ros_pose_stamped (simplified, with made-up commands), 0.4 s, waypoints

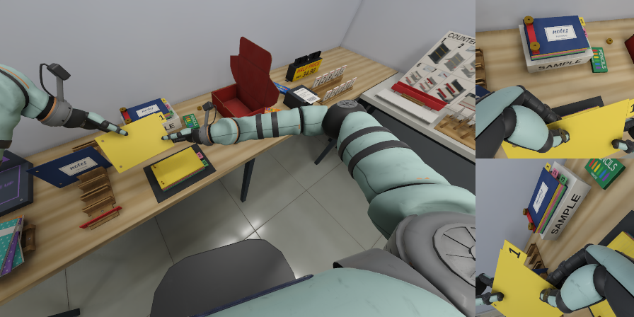R 509 99 170, -14 98 17, 63 22 -74, 0, tips 13 33 104, 18 42 105, 3 42 105. L 518 199 206, -25 -79 -56, -64 -30 71, 0, tips 13 -34 104, 17 -43 106, 4 -43 105. Base. Camera 141 -19 544, 54 -17 -82, -25 -97 4
right_pose: {position: {x: 0.5091, y: 0.0991, z: 0.1701}, orientation: {x: -0.585, y: -0.269, z: -0.218, w: 0.733}}
right_gripper: {position: 0.0000}
right_thumb: {thumb_x: 0.0129, thumb_y: 0.0327, thumb_z: 0.1039}
right_index: {index_x: 0.0177, index_y: 0.0422, index_z: 0.1049}
right_middle: {middle_x: 0.0030, middle_y: 0.0421, middle_z: 0.1047}
left_pose: {position: {x: 0.5180, y: 0.1991, z: 0.2064}, orientation: {x: 0.805, y: -0.364, z: 0.053, w: 0.465}}
left_gripper: {position: 0.0000}
left_thumb: {thumb_x: 0.0131, thumb_y: -0.0335, thumb_z: 0.1043}
left_index: {index_x: 0.0172, index_y: -0.0428, index_z: 0.1057}
left_middle: {middle_x: 0.0041, middle_y: -0.0435, middle_z: 0.1054}
base: {forward: 0.0000, left: 0.0000, turn_left: 0.000}

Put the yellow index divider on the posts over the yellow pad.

right_pose: {position: {x: 0.5090, y: 0.0987, z: 0.1701}, orientation: {x: -0.585, y: -0.269, z: -0.218, w: 0.733}}
right_thumb: {thumb_x: 0.0139, thumb_y: 0.0444, thumb_z: 0.0998}
right_index: {index_x: 0.0169, index_y: 0.0349, index_z: 0.1017}
right_middle: {middle_x: 0.0035, middle_y: 0.0381, middle_z: 0.1025}
left_pose: {position: {x: 0.5194, y: 0.2041, z: 0.2098}, orientation: {x: 0.805, y: -0.364, z: 0.053, w: 0.464}}
left_thumb: {thumb_x: 0.0128, thumb_y: -0.0300, thumb_z: 0.1047}
left_index: {index_x: 0.0175, index_y: -0.0450, index_z: 0.1058}
left_middle: {middle_x: 0.0041, middle_y: -0.0469, middle_z: 0.1057}
